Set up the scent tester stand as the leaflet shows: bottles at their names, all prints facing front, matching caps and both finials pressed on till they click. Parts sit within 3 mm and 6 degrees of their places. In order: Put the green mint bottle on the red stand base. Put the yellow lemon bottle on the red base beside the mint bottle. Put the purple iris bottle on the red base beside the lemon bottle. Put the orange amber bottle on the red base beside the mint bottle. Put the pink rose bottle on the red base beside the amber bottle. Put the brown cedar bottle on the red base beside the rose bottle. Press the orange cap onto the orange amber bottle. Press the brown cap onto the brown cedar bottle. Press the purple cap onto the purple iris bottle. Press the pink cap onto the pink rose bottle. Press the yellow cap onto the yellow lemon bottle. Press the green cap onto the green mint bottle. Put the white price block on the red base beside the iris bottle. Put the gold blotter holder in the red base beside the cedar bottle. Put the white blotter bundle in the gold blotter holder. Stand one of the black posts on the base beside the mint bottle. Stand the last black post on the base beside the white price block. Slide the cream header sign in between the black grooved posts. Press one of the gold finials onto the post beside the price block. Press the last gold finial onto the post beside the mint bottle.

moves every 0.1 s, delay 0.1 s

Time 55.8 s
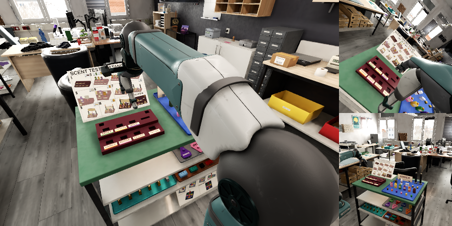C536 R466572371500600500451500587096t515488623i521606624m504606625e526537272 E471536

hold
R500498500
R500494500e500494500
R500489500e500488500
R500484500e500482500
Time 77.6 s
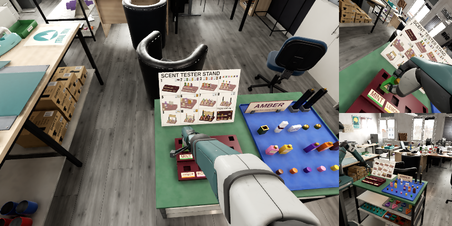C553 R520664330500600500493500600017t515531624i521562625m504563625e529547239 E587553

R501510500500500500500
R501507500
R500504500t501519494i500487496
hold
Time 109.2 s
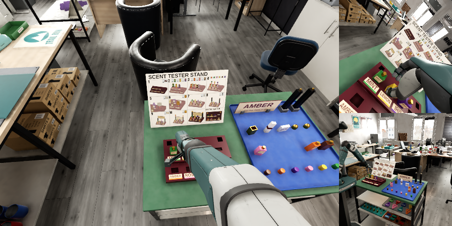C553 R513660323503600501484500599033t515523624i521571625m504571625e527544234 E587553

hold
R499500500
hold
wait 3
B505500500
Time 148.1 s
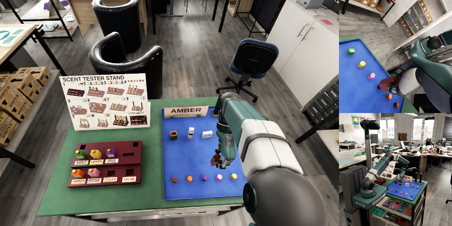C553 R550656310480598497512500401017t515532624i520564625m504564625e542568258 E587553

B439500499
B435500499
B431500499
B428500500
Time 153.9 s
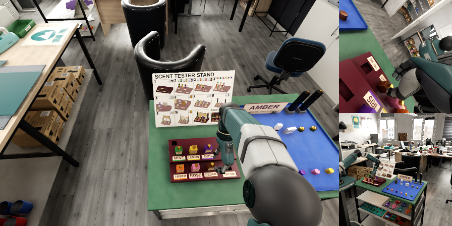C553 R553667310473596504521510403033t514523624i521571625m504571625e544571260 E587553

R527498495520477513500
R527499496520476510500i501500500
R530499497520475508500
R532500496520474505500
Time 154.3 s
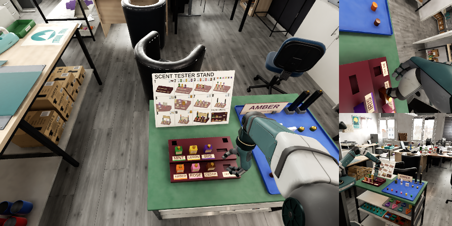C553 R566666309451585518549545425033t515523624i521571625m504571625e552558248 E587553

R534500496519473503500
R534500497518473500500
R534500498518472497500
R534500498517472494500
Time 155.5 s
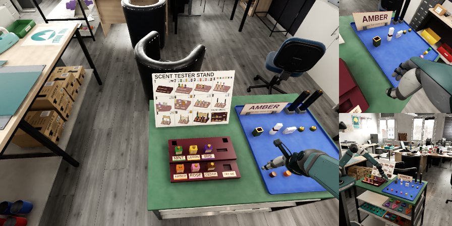C553 R606666305462593505584532543033t515523624i521571625m504571625e564550233 E587553

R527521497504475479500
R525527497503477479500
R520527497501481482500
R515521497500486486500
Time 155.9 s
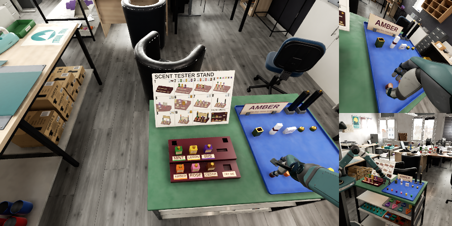C553 R619676304493600500568505573033t515523624i521571625m504571625e570555236 E587553

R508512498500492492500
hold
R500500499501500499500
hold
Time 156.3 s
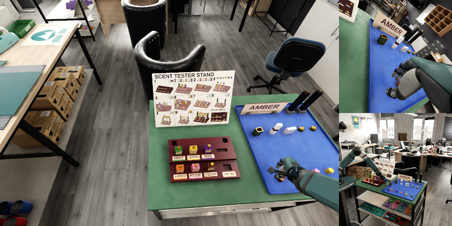C553 R621679304500600500563500578033t515523624i521571625m504571625e572557237 E587553

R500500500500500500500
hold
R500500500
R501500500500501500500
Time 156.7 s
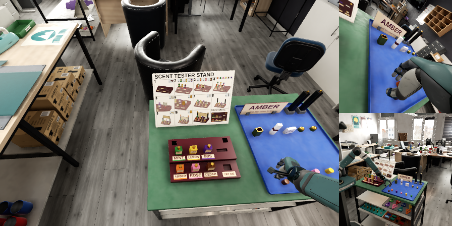C553 R621679304500600500563500578033t515523624i521571625m504571625e572557237 E587553

R507500500501504502500
R514500501502507503500
R521500501504510504500
R525500501504512504500
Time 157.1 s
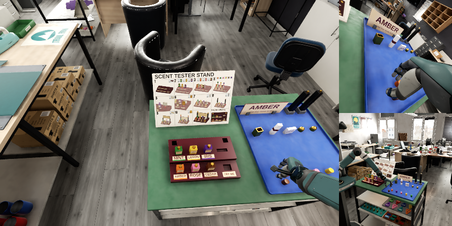C553 R626679304497600503570500572033t515523624i521571625m504571625e574559237 E587553

R526499501504512505500
R525500500504512505500
R522500500504511504500
R518500500504508503500
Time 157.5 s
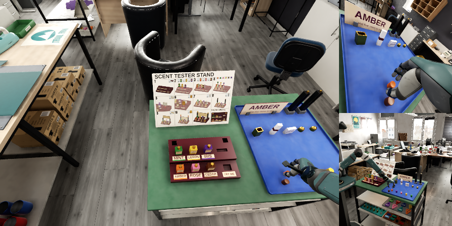C553 R635679305491599509580502560033t515523624i521571625m504571625e578561237 E587553

R511499500502505501500
hold
R500500499
hold
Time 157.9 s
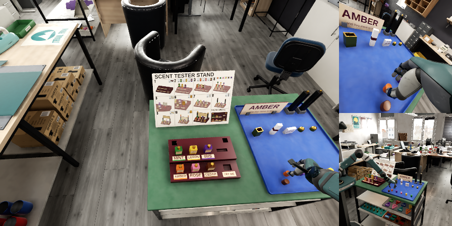C553 R638679305490599512583502556033t515523624i521571625m504571625e580563237 E587553

hold
hold
R500509499t501502500i500499500
R500517499t501511498i499494499m501497499
R500522499t501504500i499498500m501499500
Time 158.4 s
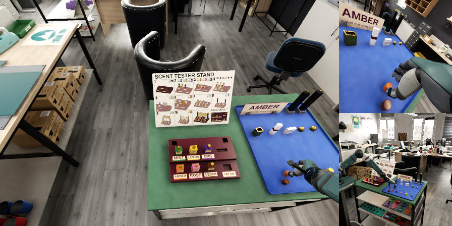C553 R638682305490599512583502556032t515524624i521571625m504571625e580564237 E587553

R500519500t501512497i499492498m500495499
R499512500t500495501i500502501m500501501
Rm500501501
Rt499491502
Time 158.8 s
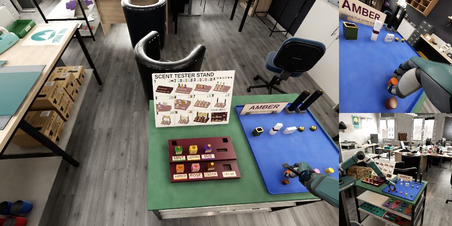C553 R638688305490599512583501556023t516529623i521567625m504568625e582568239 E587553

Rt500496501
Rt500505500i500494500m500494500
Rt500513500i500488500m500488500
Rt500508500i500492500m500493500
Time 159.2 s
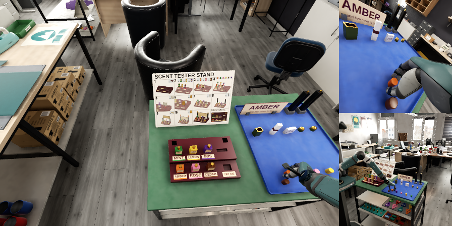C553 R638688305490599512583501556019t515529624i521564626m504564626e582568239 E587553

Rt501509498i500495498m500497499
Rt502519493i500490495m500496497
Rt503529487i499483492m500491495
R500498499t502525490i499484494m500491496
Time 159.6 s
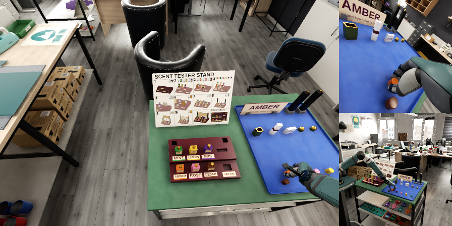C553 R638688305490599512583501556012t516535624i521561625m504562625e582568239 E587553

R497486499500500500500t501517494i499488496m501493497
R492474500500499500500t501516494
R475471501500496500500
R459475501500494500500
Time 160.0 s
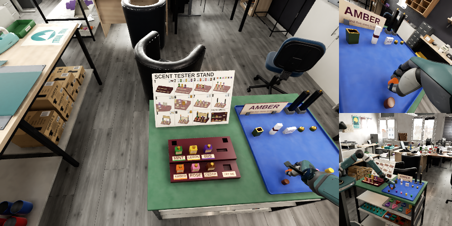C553 R633680305490599512582501558012t516534624i521561625m504562625e578562237 E587553

R448482502500492500500t501518493i500487495
R444486502500491500500t501521491i500485494m500492496
R442489502500491501500t502524490i499483494m500491496
R442489503500491501500t502525489i498483493m500490496
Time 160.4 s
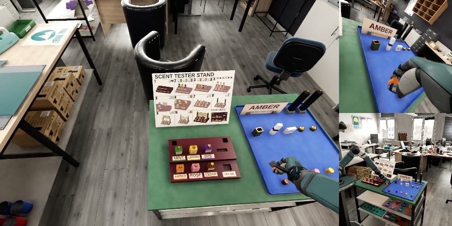C553 R615674305490599511575501566012t515535623i522561624m504562625e569554235 E587553

R441489503500490501500
R441489503500489500500
R441490503499488500500
R441490503499488501500
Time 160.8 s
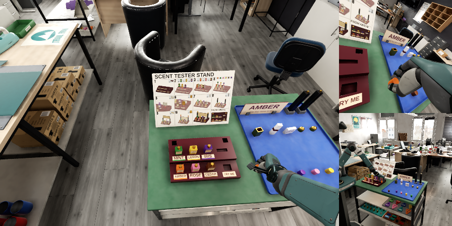C553 R591669306488599510565500576012t515535623i520561625m503562625e558547232 E587553

R441489504500488501500
R440489504500488501500
R440490503500487501500
R439492503500487501500
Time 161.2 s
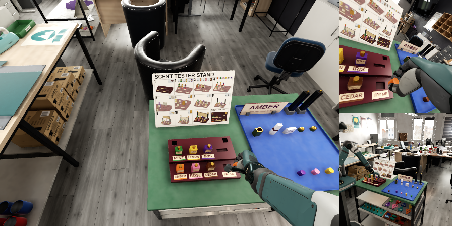C553 R568665306486599507551501586012t515535623i520561625m503562625e548542229 E587553

R439495503500487501500
R438496503500486501500
R438497503500486501500
R438497503500486501500
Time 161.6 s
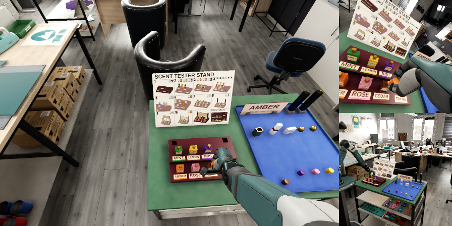C553 R541663307485599504531501595012t515535623i520561625m503562625e537539226 E587553

R439498503500486501500
R440498503500486500500
R449498502500488500500
R460498501500492501500
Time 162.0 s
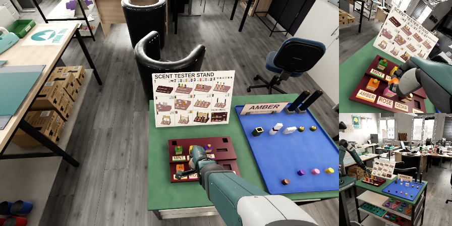C553 R521662308485599501515501599012t515535623i520561625m503562625e532539226 E587553

R476499501500496501500
hold
Rt501521491i500484494m501491496
Rt500516494i501488496m501493497
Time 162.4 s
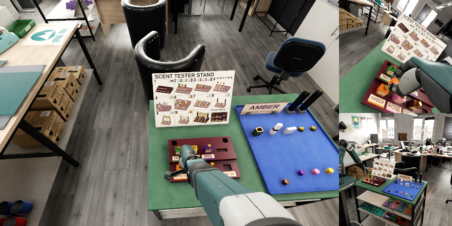C553 R514662308484599500509502600012t515535623i520561625m503562625e529540227 E587553

hold
hold
hold
R499500500
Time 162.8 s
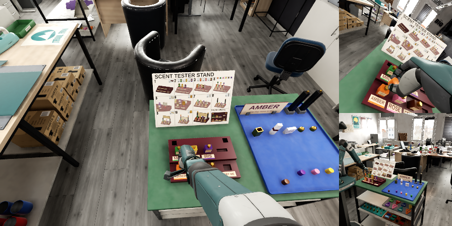C553 R513662308484599500509502600012t514534623i522561625m504562625e529540227 E587553

hold
Rt502518494
R500499499500500500500i498488495m501492496
Rt502519493
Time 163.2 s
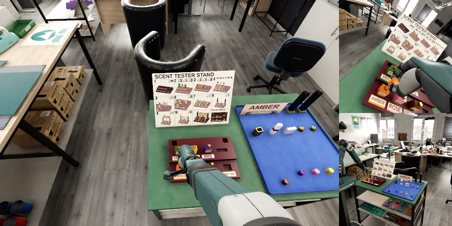C553 R513662308484599500509502600012t514534623i521560625m504562625e528540227 E587553

R500500499501498499500t502520492i499487495m500491496
R499501499502495497500t503521492
R498501499503492495500
R498501498503489493500
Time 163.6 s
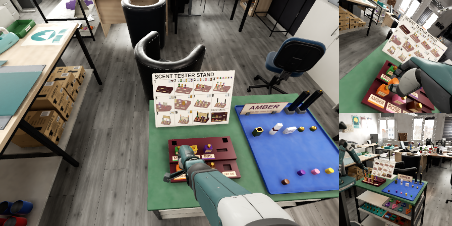C553 R513662308487599501505500600012t514534623i522560624m503562624e528540226 E587553

R498501497503489492500
R498501498503490493500
R498504499503493496500
R499509499501497498500
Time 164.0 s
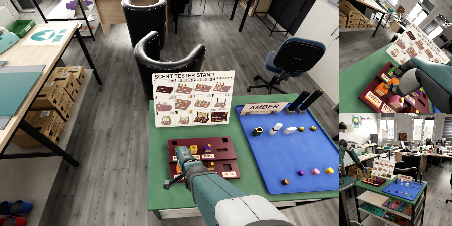C553 R512663308497600504490495599012t514534623i522560624m503562624e528540226 E587553

R500511499
R500509500
R500506500
hold
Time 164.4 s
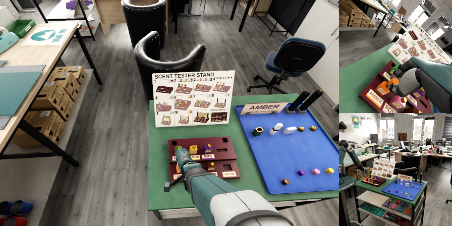C553 R512667307498600505488495599012t514534623i522560624m503562624e527541230 E587553

hold
hold
R500501500
R499503500
R499505500
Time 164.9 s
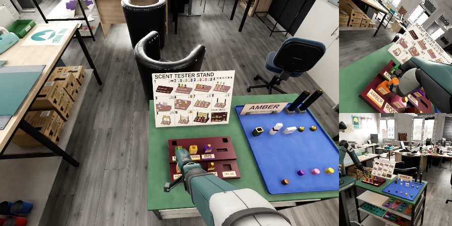C553 R512668307498600504488495599012t514534623i522560624m503562624e527542231 E587553

R500505500
R500505500
R500506500t504521492
R500506500i499486495
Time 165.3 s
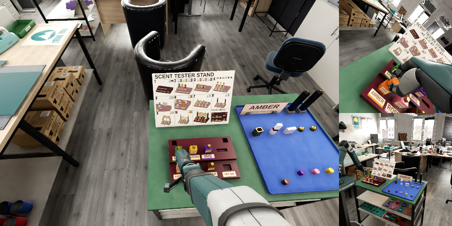C553 R512670307498600504488495599012t514534623i522560624m503562624e527543233 E587553

R500506500
R500505499
R500505499
R500507499500500500500t504524490i498484494m501491496
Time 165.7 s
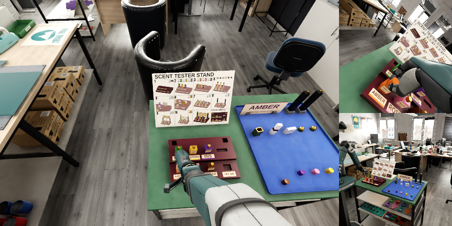C553 R512671308497600505488495599011t515535623i522560624m503562624e527544234 E587553

R500509500t504525489i498483493m501490496
R500510499
Rt504524490
Rt503525489m501492497
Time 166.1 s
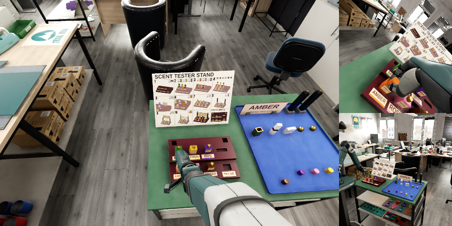C553 R512672308497600506489494599010t515535623i522560624m503561624e526544235 E587553

hold
hold
R500506500t502516494i499490496m501495498
R500503499t500503500i500498500m500499500
R500501499t500498500i500502500m500501500
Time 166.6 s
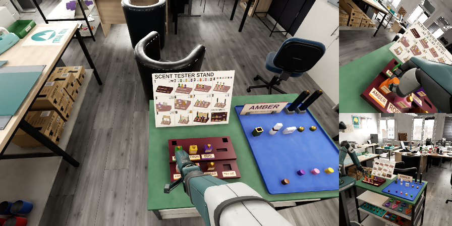C553 R512672308497600505489494599011t515535623i522560624m504562624e526544235 E587553

R500497499t500497500i500503500m500503500
R500486499t500492500i500508500m500508500
R504475499500501500500t500490500i499510500m500509500
R521476498500505500500t500492501i499507501m500506501
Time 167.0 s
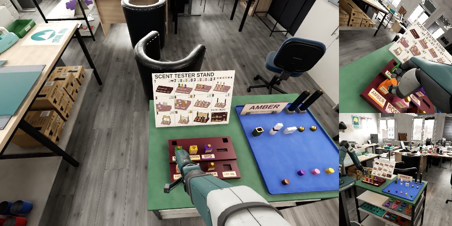C553 R512668307497600505489495599023t515529623i522566625m503568624e527543232 E587553

R540486496500509500500m501502501
R552496495499512500500
R556501495499513500500
R558503495499513499500
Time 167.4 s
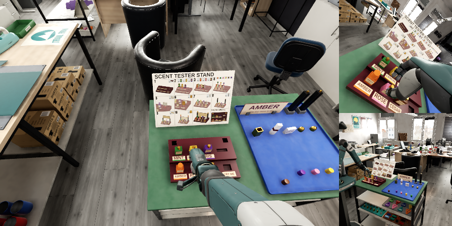C553 R531663305498600504504496600034t515522624i521571625m504572625e534539225 E587553

R559504494499513499500
R559505494499514499500
R560505494500514499500
R560506494500514499500
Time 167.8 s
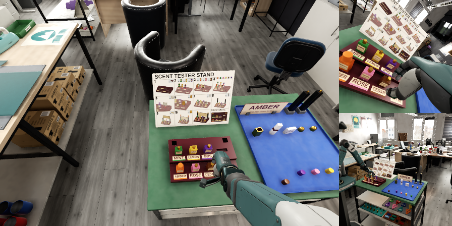C553 R554665303499600504523496597034t515522624i521571625m504572625e541540226 E587553

R560507494499513499500
R559509494499513499500
R559510494499513499500
R559511493499512499500
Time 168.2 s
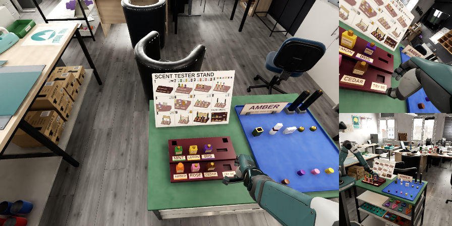C553 R574668301500600503539497592034t515522624i521571625m504572625e548541228 E587553

R559511493499512499500
R559511493500512500500
R559511493500511500500
R558511493499510499500
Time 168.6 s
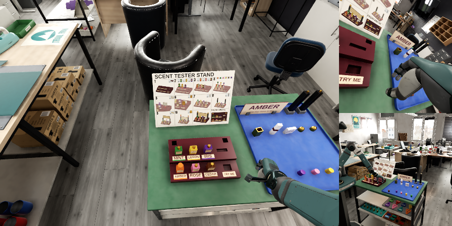C553 R600673299500600502555499583034t515522624i521571625m504572625e561547231 E587553

R558511493499510499500
R558512493499510500500
R556511493500509500500
R547509494500507499500
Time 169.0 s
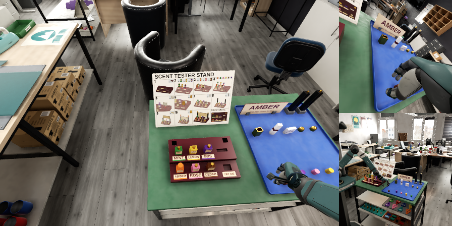C553 R620677297499600500565500576034t515522624i521571625m504572625e569552233 E587553

R534506495500505499500
R519504496
hold
R502500499
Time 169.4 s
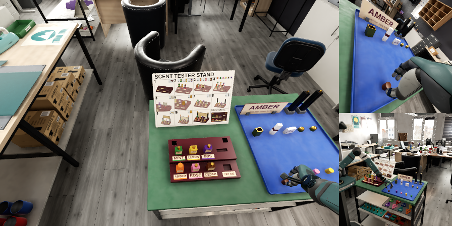C553 R631679296500600500570500572034t515522624i521571625m504572625e576557233 E587553

hold
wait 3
R501500499
hold
hold
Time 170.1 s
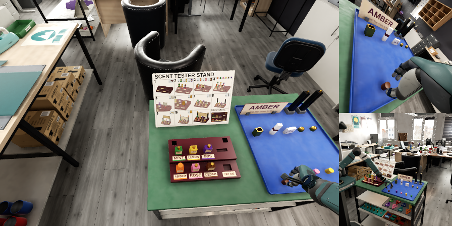C553 R632679295500600500570499572034t515522624i521571625m504572625e576557233 E587553

hold
R499509501
R499517502
R500521502
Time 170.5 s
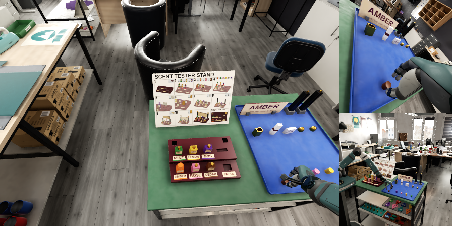C553 R632683296500600500570500572034t515522624i521571625m504572625e578560235 E587553

R500519501
R500512500
hold
hold
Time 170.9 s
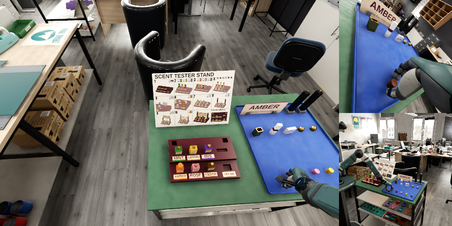C553 R632688296500600500570500572034t515522624i521571625m504572625e580563237 E587553

hold
Rt500512500i500488500m500488500
hold
Rt500512500i500488500m500488500
Rt501503499i500497499m500499499
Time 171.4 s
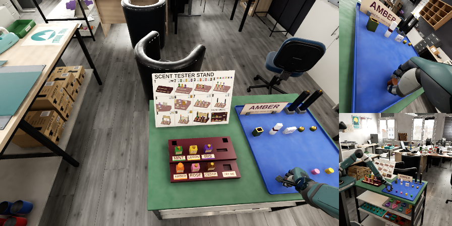C553 R632688296500600500570499572016t514531625i521562626m504561626e580563237 E587553

Rt502514495i500491496m500497497
Rt503525490i499485493m500494496
Rt504529487i499482492m500492496
Ri499481492m500490496
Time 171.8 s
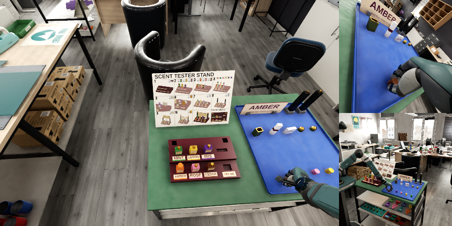C553 R632688296500600500570500572012t515533624i521560625m504561625e580563237 E587553

R497494500
R492484501500499500500t503526489
R480478503500497500500i497481492
R464480506500494500500
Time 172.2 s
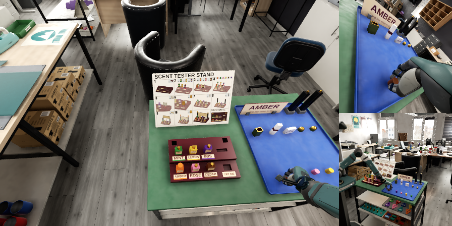C553 R628683297500600501568499573010t514535623i523560625m503561625e576559235 E587553

R452484508500491500500
R448486509500490500500
R447486509500490500500
R446486509499490501500
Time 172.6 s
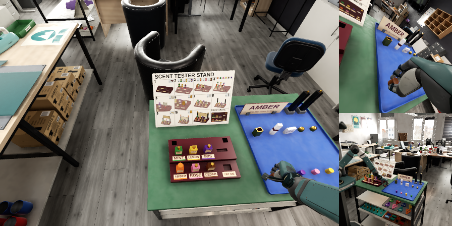C553 R611677299501600501559499580011t514535623i522560625m503561625e568553234 E587553

R446486510499489501500
R446487510500489501500
R445487510500489501500
R445486510500489501500
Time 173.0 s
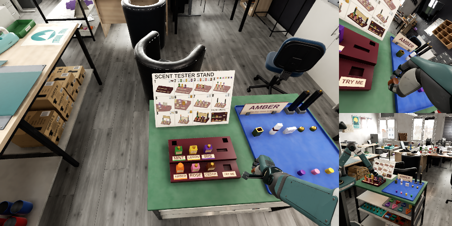C553 R587671303501600500544499590011t514535623i522560625m503561625e555545232 E587553

R445486511500488500500
R445486510500488500500
R445487510500488501500
R445487510500488501500
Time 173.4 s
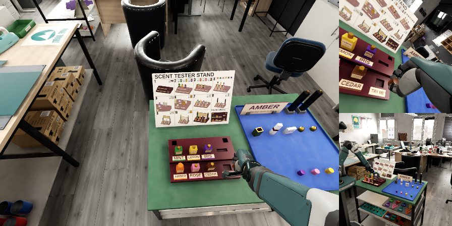C553 R568666307501600501530499595011t514535623i522560625m503561625e547542229 E587553

R450489510500489501500
R460492507500491501500t506526489i498480492
R474495505500494501500
R487498502
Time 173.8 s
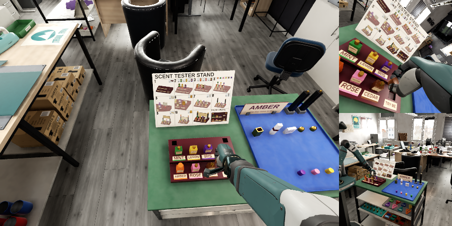C553 R550662310500600500516500599011t514535623i521561625m503561625e539540227 E587553

hold
R498500501
hold
R499500500501499500500
